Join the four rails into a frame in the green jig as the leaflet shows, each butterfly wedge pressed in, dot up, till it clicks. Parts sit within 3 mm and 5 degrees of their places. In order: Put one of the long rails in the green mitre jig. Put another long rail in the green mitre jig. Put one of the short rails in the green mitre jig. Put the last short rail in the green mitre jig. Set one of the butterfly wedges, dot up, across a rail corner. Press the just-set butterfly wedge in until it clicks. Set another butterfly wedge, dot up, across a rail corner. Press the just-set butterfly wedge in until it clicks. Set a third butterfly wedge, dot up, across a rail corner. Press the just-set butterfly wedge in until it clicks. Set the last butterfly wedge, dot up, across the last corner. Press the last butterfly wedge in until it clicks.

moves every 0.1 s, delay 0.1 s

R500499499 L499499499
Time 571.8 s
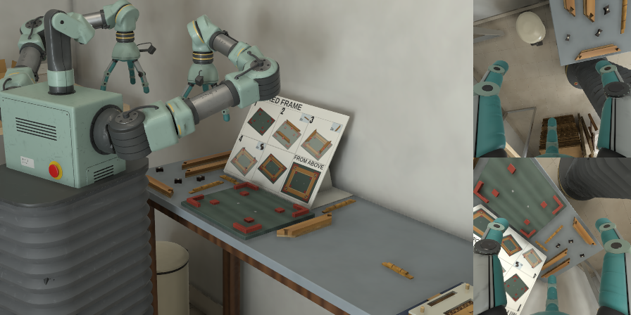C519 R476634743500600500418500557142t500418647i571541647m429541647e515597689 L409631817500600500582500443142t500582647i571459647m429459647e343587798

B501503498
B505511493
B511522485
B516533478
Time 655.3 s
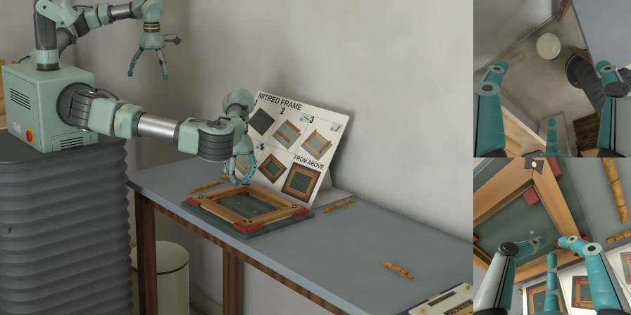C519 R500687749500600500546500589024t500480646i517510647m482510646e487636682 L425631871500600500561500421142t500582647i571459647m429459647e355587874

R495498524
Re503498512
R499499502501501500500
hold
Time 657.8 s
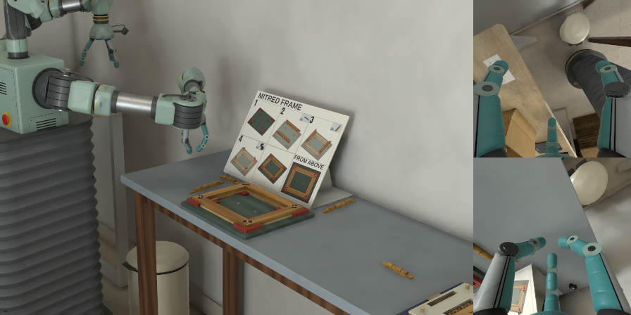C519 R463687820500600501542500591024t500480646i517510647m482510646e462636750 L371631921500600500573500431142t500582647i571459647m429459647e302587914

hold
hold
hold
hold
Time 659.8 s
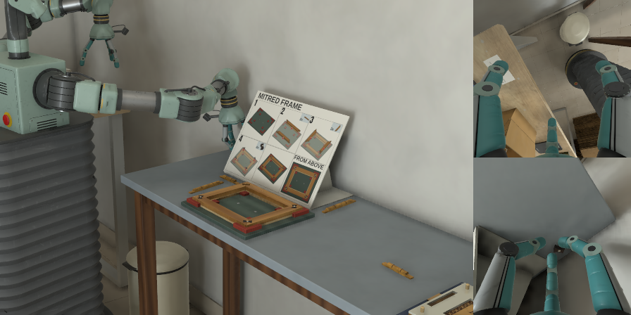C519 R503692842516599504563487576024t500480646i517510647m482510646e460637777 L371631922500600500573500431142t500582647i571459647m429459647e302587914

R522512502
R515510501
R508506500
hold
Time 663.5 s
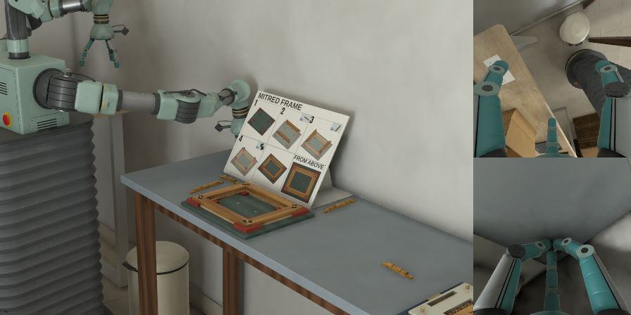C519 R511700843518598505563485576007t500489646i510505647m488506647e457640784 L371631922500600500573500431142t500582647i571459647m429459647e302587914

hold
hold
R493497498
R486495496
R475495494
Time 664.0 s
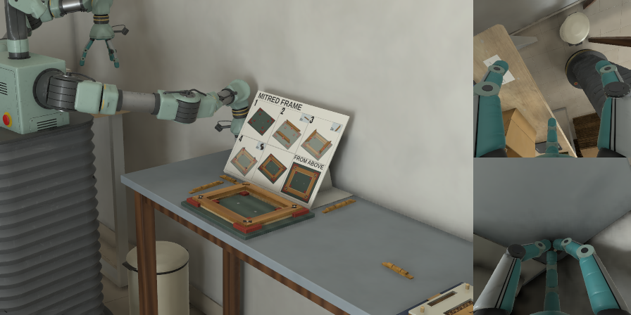C519 R510700843518598505563485576007t500489646i510505647m488506647e458640782 L371631922500600500573500431142t500582647i571459647m429459647e302587914

R467496492
R465498493
R468499493
R477501495
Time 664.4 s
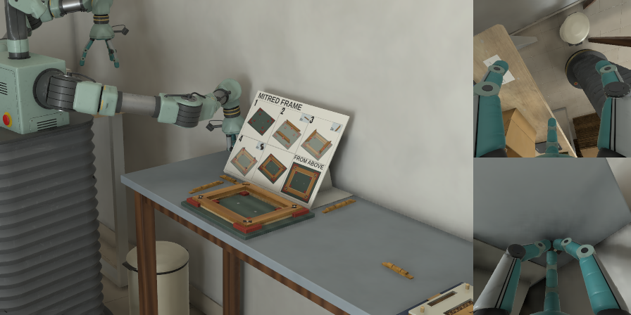C519 R502699841518598505563485576007t500489646i510505647m488506647e459641775 L371631922500600500573500431142t500582647i571459647m429459647e302587914

R486502497500500501500t500503498i494498497m506498497
R493501499t500501499i498499499m502499499
Rt500499500i501500500m499500500
Rt500498500i502501500m498501500
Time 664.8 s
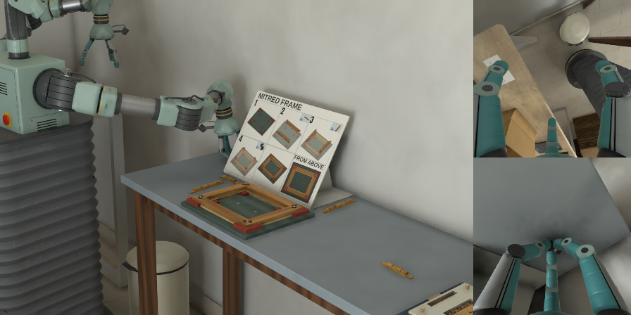C519 R496700840518598505563485576008t500488646i510505647m488506647e460643771 L371631922500600500573500431142t500582647i571459647m429459647e302587914

Rt500497500i503502500m497502500
Rt500496500i504502500m497502500
Rt500495500i505503500m497502500
Rm498502500
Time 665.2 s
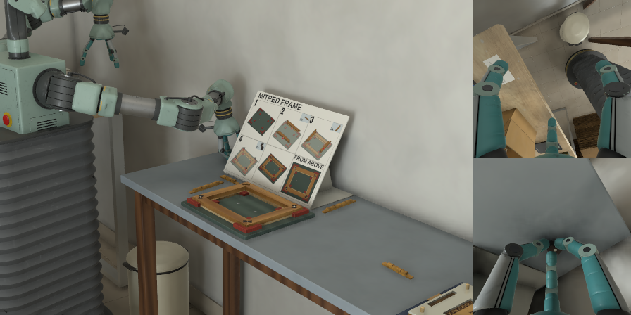C519 R496700840517598505564485576014t500485646i513506647m485508647e460643771 L371631922500600500573500431142t500582647i571459647m429459647e302587914

Ri502502500
Rt500498501
R499498499500500501500
R500498499499499505500
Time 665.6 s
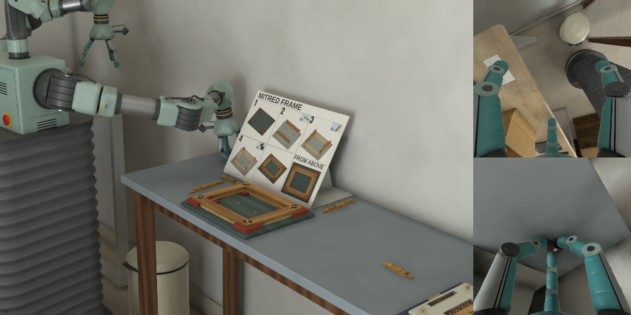C519 R496700840517598505564485576021t500482646i516509647m483509647e460643771 L371631922500600500573500431142t500582647i571459647m429459647e302587914

R501498499497497509500
R502498499496496513500
R502498500496496514500
R501498499497497510500
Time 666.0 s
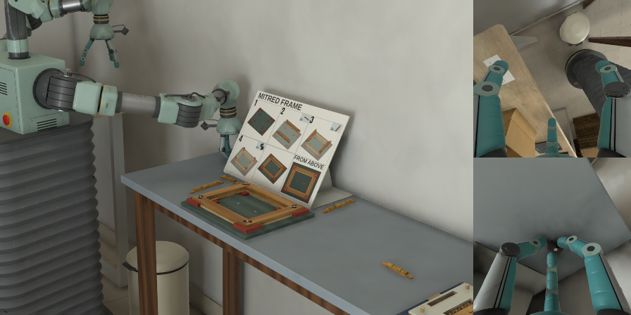C519 R497700840505600501562496578022t500481647i516509647m483509647e459640777 L371631922500600500573500431142t500582647i571459647m429459647e302587914

hold
R499498499
Rt500505500i496498500m504498500
Rt500506500i495498500m505497500
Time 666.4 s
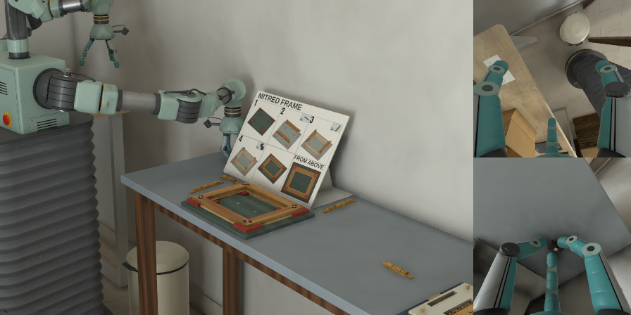C519 R497700840500600500561500579022t500481647i516509647m483509647e459639780 L371631922500600500573500431142t500582647i571459647m429459647e302587914

Rt500506500i495497500
Rt500506500i495497500m505497500
Rt500506500i495497500m505497500
Rt500502499i498499499m501499499
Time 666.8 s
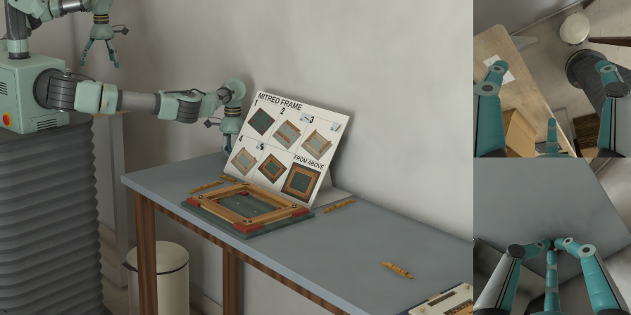C519 R497700840500600500561500579009t500489648i511506648m488506648e459639780 L371631922500600500573500431142t500582647i571459647m429459647e302587914

Rt500504497i494497496m505497496
Rt500505496i492495494m508496494
Ri492496496m508496496
hold
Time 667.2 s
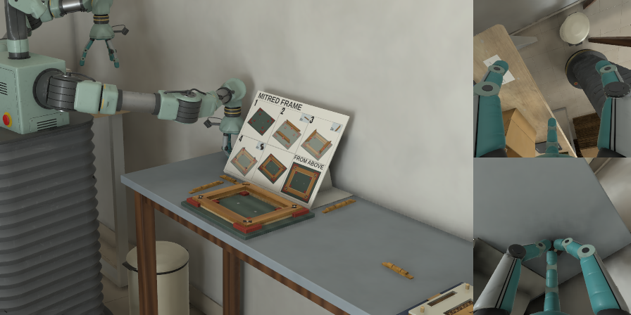C519 R497700840500600500561500579007t500489646i510506646m489506646e459639780 L371631922500600500573500431142t500582647i571459647m429459647e302587914

Ri493497497
Ri493496496
hold
hold
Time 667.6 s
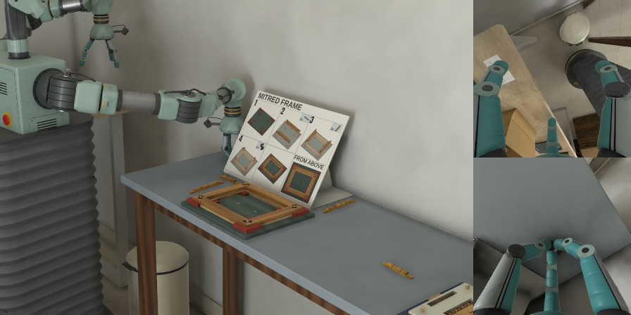C519 R497700840500600500561500579007t500489646i510506647m489506646e459639780 L371631922500600500573500431142t500582647i571459647m429459647e302587914

R498487499
R496476496
R485468484500497500500
R472469469500492501500
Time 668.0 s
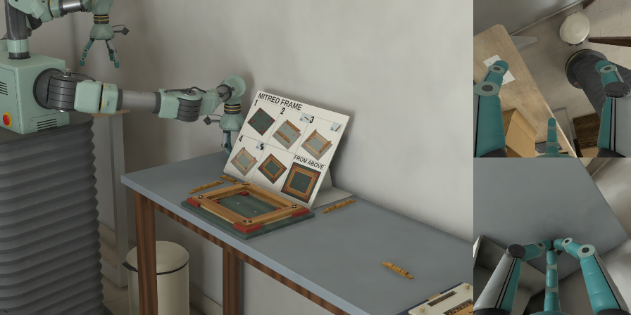C519 R496696840500600500561500579007t500489646i510506646m489506646e459638779 L371631922500600500573500431142t500582647i571459647m429459647e302587914

R459476452500480501500
R451484441500467501500
R450492435500457500500
R453497434500451501500
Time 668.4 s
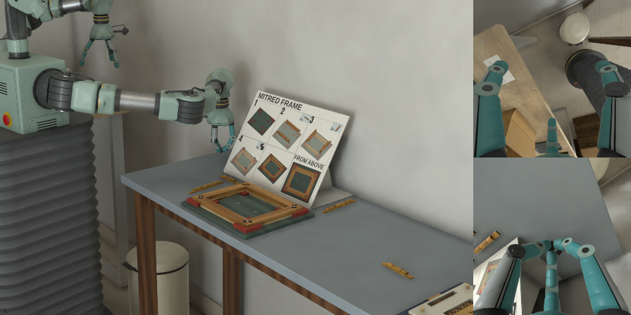C519 R482688823501600501534499594007t500489646i510506646m489506646e463634754 L371631922500600500573500431142t500582647i571459647m429459647e302587914

R462499434499448501500
R470500434499447501500
R484499434499446501500
R497499434499447501500
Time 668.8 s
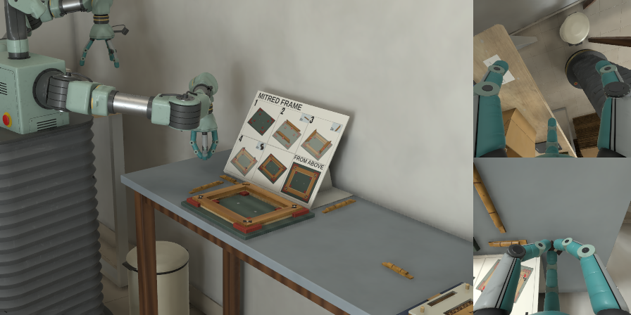C519 R472688804501600500484500599007t500489646i510506646m489506646e461632737 L371631922500600500573500431142t500582647i571459647m429459647e302587914

R514499436500447501500
R527499439500447500500
R541499444500447500500
R551499447500447500500
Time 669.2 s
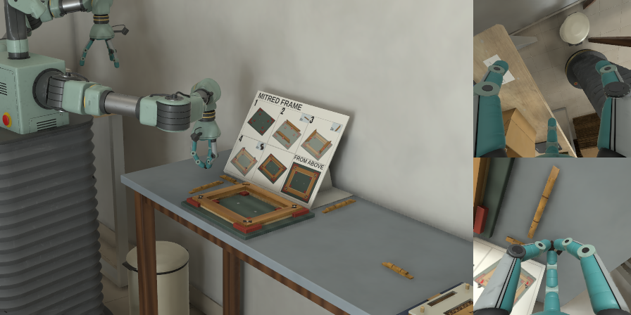C519 R479688781500600501426500567007t500489646i510506646m489506646e454627715 L371631922500600500573500431142t500582647i571459647m429459647e302587914

R560499451499449500500
R565499453500453500500
R562500459500466499500
R554500465500480499500
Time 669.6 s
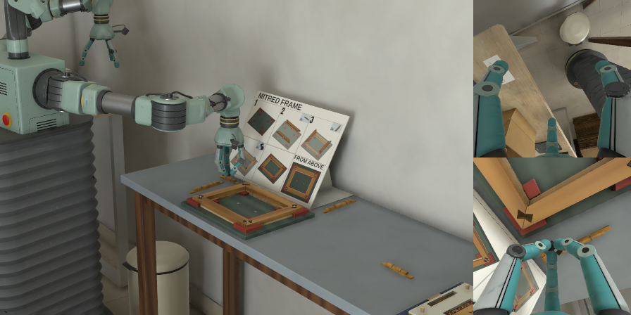C519 R499689766499600501402499521007t500489646i510506646m489506646e453626713 L371631922500600500573500431142t500582647i571459647m429459647e302587914

R537504477
R520507487
R507507495499499499500
hold
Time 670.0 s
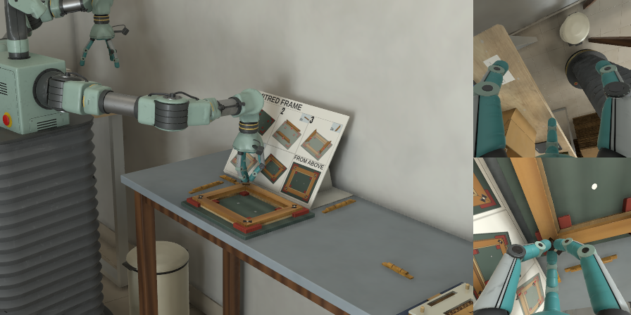C519 R509691759499600500401499514007t500489646i510506646m489506646e454627715 L371631922500600500573500431142t500582647i571459647m429459647e302587914

hold
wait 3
R499498501
R499498502
hold
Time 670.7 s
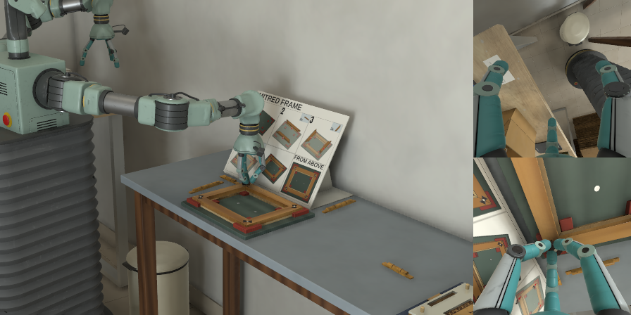C519 R509692759500600500401500514007t500489646i510506646m489506646e454627715 L371631922500600500573500431142t500582647i571459647m429459647e302587914

hold
hold
R498499500
R498501500501499499500
R498503500
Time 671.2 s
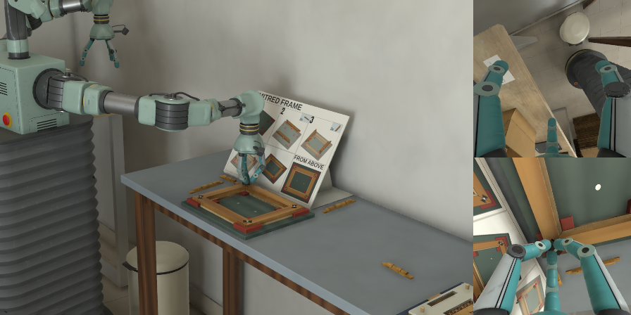C519 R509692760500600500401500514007t500489646i510506646m489506646e454627716 L371631922500600500573500431142t500582647i571459647m429459647e302587914

R498504499
R498503500500500500500
hold
hold
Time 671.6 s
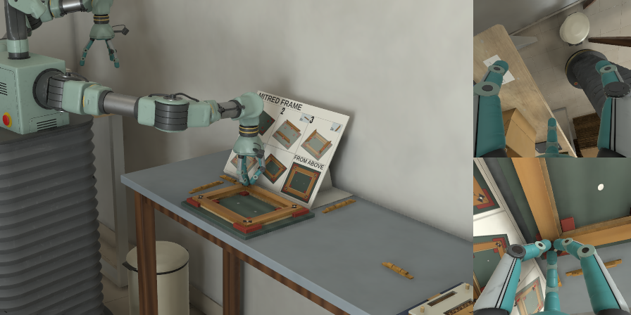C519 R509693760500600501401500513007t500489646i510506646m489506646e454628715 L371631922500600500573500431142t500582647i571459647m429459647e302587914

hold
R499498500t500502499i496499498m504499498
R499497500t500501500i499500500m500500501
Rt500499500i501501500m499501500
Rt500497500i502501500m498501500
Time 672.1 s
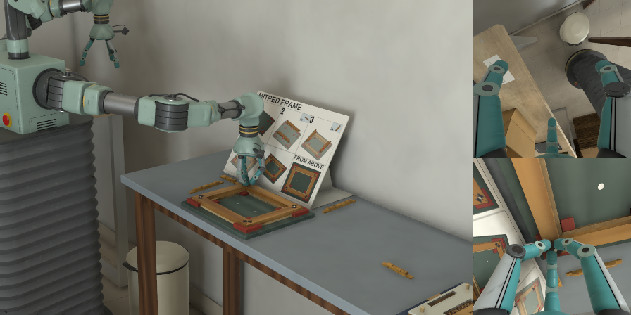C519 R509693760500600500401500513008t500489646i511506647m489506647e454628716 L371631922500600500573500431142t500582647i571459647m429459647e302587914

R498496500t500496499i503502499m497502499
R498495500t500497500
R497491500t500498500i502501500m498501500
R495490500t500503501i497498501m503498501
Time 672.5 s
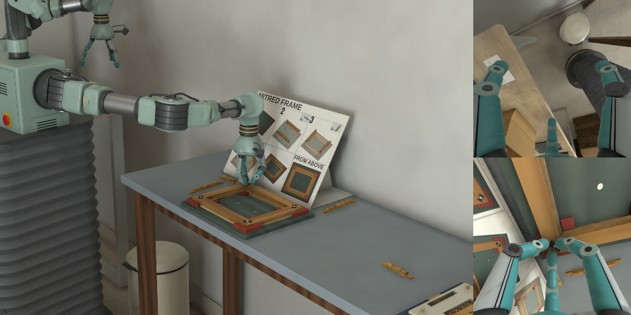C519 R509693760500600500401500513015t500485646i513507646m486508646e454627715 L371631922500600500573500431142t500582647i571459647m429459647e302587914

R494491501t500504501i497498501
R493495501t500505500i496498500m505498500
R495500501t500506500i495497500m506497500
R497505500t500506500i495497500m506497500
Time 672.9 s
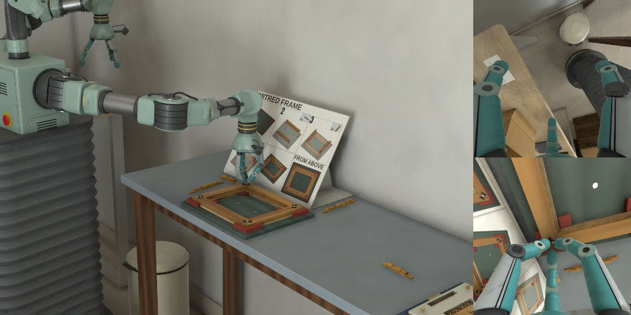C519 R508690760500600500401500513009t500488647i511506647m489506647e454627714 L371631922500600500573500431142t500582647i571459647m429459647e302587914

R498509500t500505500i495497500m505497500
R498511500m503498499
R498511500t500505497i494497496m507496496
R499512500t500507496i492496495m508495495
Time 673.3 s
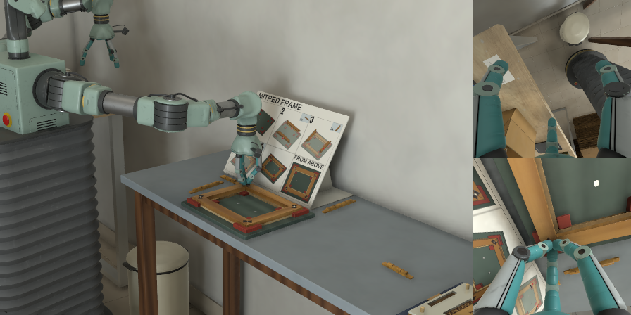C519 R507693760500600501401500513000t500493648i508504648m493504648e454627714 L371631922500600500573500431142t500582647i571459647m429459647e302587914

R499512500i491495495m509494495
Rt500507497
hold
hold
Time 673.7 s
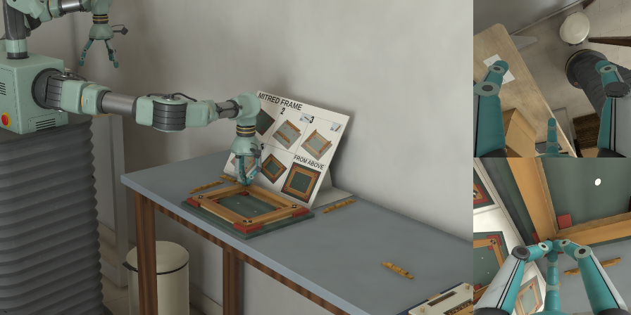C519 R507693761501600501401501514000t500494647i507504647m494504647e454628715 L370631922500600500573500431142t500582647i571459647m429459647e302587914

R499499499t500503498i495497497m505497497
R499487498t500488501i508505500m491504500
R499470494t500478501i523513501m477513501
R499452489t500469500i527516500m473515500
R497441481m478513500
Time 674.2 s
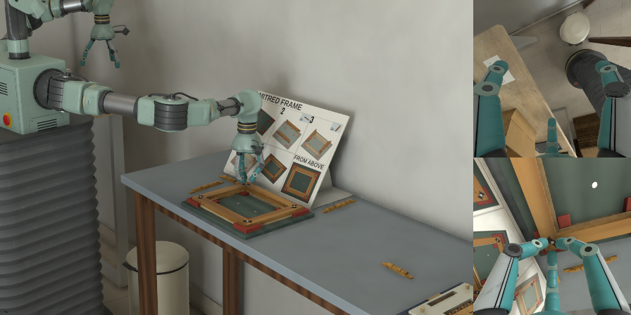C519 R508689760500600500401500513026t500479648i519510647m482510647e454627714 L372632922500600500573500431142t500582647i571459647m429459647e302587914

R497440474t500487499
R498447470
R499458470
R499470476
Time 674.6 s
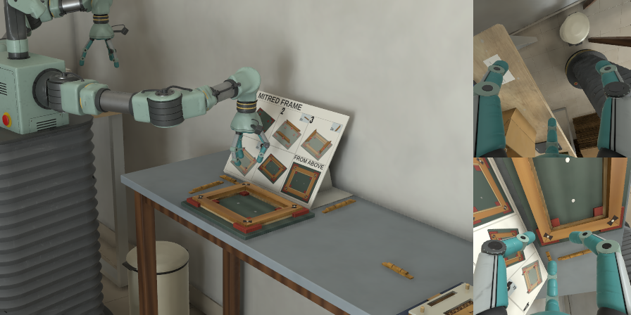C519 R507671752500600501401500513063t500461647i534520646m466520647e451622710 L371631922500600500573500431142t500582647i571459647m429459647e302587914

R499480483
R498488491
hold
hold
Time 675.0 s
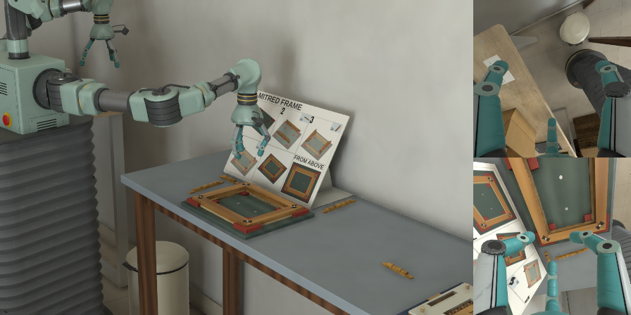C519 R508665746500600501401500513064t500460647i535520646m465520647e450620707 L371631922500600500573500431142t500582647i571459647m429459647e302587914

hold
hold
hold
hold
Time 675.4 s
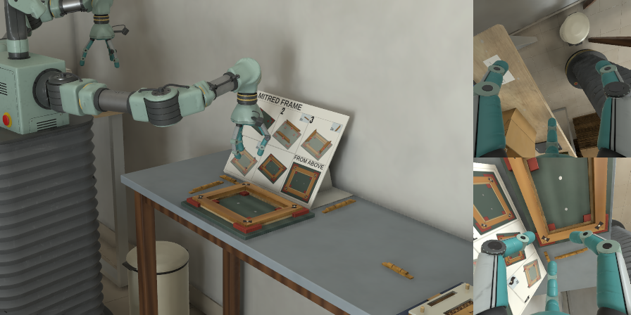C519 R507664746500600500401500513064t500460647i535520646m465520647e450620707 L371631922500600500573500431142t500582647i571459647m429459647e302587914

hold
hold
hold
hold
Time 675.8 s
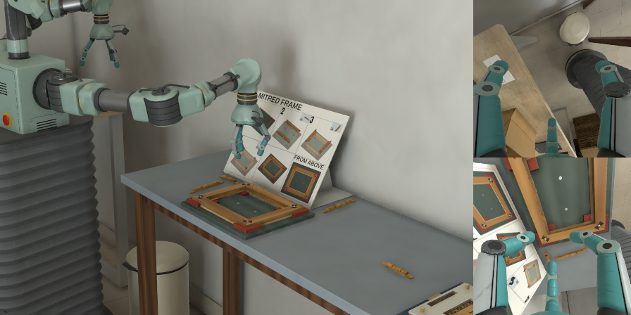C519 R507664746500600500401500513064t500460647i535520646m465520647e450620707 L371631922500600500573500431142t500582647i571459647m429459647e302587914

done
